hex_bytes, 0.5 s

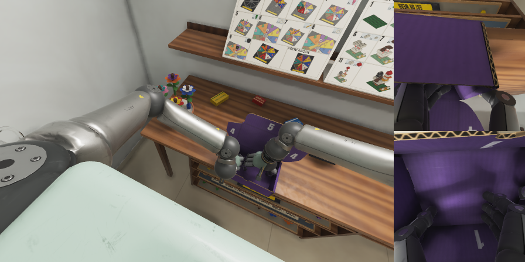R 282 720 298, 2 100 9, -89 -2 45, 82, tips 0 -51 145, 23 49 146, 0 49 147, -23 49 147. L 158 697 348, 27 79 56, -89 -2 46, 31, tips 0 26 144, 23 -26 146, 0 -23 146, -23 -22 146. Base. Camera 1501, 0 81 58, 100 0 0

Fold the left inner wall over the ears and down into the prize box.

80080080080080080059B80080C80B80080080080080080080080080080684C8088447DA7C4E8580079D7EC80085A7F38008447F080084A7F3800800800
